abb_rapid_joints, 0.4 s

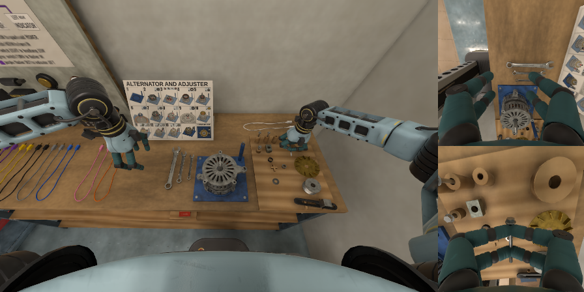R joints 81 51 -105 78 -91 67 -53, 525 -324 76, 0 0 -100, -15 -99 0, 0, tips 19 -6 106, 19 5 107, -19 5 107, -19 -6 107. L joints 107 73 -107 128 -87 86 54, 379 259 237, 1 0 -100, 100 0 1, 55, tips 19 35 132, 19 -36 131, -19 -35 131, -19 35 131. Torso joints 814. Base. Head 0 54. Camera 127 0 652, 58 0 -81, 0 -100 0
T_ROB_R: MoveAbsJ [80.9,51.2,-104.5,78.2,-91.4,67.3,-53.2], vmax, fine, tool0;
T_ROB_R: g_MoveTo 0.0;
T_ROB_R: Set_thumb [18.5,-5.9,106.4];
T_ROB_R: Set_index [18.6,5.1,106.5];
T_ROB_R: Set_middle [-18.6,5.4,106.8];
T_ROB_R: Set_ring [-18.6,-5.9,107.1];
T_ROB_L: MoveAbsJ [107.1,72.7,-106.7,128.0,-86.6,86.4,54.3], vmax, fine, tool0;
T_ROB_L: g_MoveTo 54.8;
T_ROB_L: Set_thumb [18.7,35.5,131.5];
T_ROB_L: Set_index [18.6,-35.6,131.3];
T_ROB_L: Set_middle [-18.6,-35.2,131.1];
T_ROB_L: Set_ring [-18.6,34.6,131.1];
Set_torso [814.4];
Set_base [0.0,0.0,0.0];
Set_head [0.1,54.4];

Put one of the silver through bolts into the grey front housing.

T_ROB_R: MoveAbsJ [81.7,55.6,-102.6,87.6,-92.1,62.6,-59.3], vmax, fine, tool0;
T_ROB_R: Set_thumb [18.5,4.5,97.4];
T_ROB_R: Set_index [18.6,-11.2,89.8];
T_ROB_R: Set_middle [-18.6,-11.5,90.4];
T_ROB_R: Set_ring [-18.6,11.1,88.1];
T_ROB_L: g_MoveTo 54.6;
T_ROB_L: Set_thumb [18.7,36.1,131.4];
T_ROB_L: Set_index [18.6,-35.5,131.4];
T_ROB_L: Set_middle [-18.6,-35.1,131.3];
T_ROB_L: Set_ring [-18.6,34.3,131.2];
Set_base [-0.1,0.1,0.0];
Set_head [0.0,54.4];
